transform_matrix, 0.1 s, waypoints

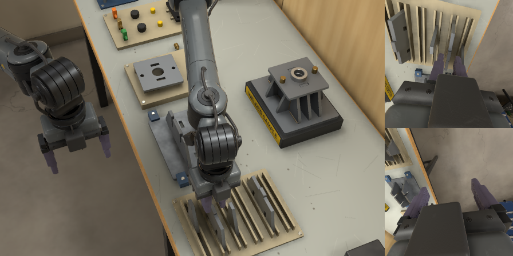R 355 -102 246, 0 0 -100, 0 -100 0, 94. L 470 137 102, 0 0 -100, 0 -100 0, 24. Base. Camera 990 -113 1070, -59 23 -78, 37 93 -1
right matrix: 1.000 0.000 0.000 0.355 0.000 -1.000 0.000 -0.102 0.000 0.000 -1.000 0.246; gripper: 0.094
left matrix: 1.000 -0.003 0.003 0.470 -0.003 -1.000 0.001 0.137 0.003 -0.001 -1.000 0.102; gripper: 0.024
base: 0.000 0.000 0.000

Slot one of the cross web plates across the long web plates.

left matrix: 1.000 0.000 0.000 0.471 0.000 -1.000 0.000 0.137 0.000 0.000 -1.000 0.071
